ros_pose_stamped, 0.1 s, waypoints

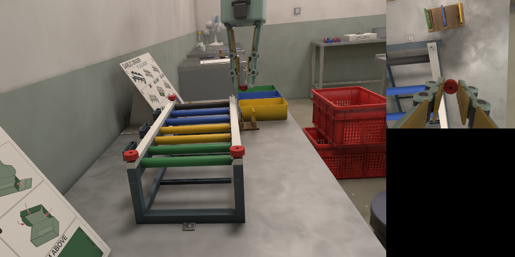R 861 392 202, 4 16 -99, -97 24 -1, 26. Base. Camera 903 1300 372, 13 -94 -32, -99 -10 -9
pose: {position: {x: 0.8609, y: 0.3916, z: 0.2018}, orientation: {x: -0.615, y: 0.784, z: 0.050, w: 0.067}}
gripper: {position: 0.0262}
base: {forward: 0.0000, left: 0.0000, turn_left: 0.000}

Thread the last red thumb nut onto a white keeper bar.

pose: {position: {x: 0.8719, y: 0.3674, z: 0.2050}, orientation: {x: -0.842, y: 0.533, z: 0.072, w: 0.046}}
gripper: {position: 0.0000}
base: {forward: 0.0006, left: 0.0000, turn_left: 0.000}
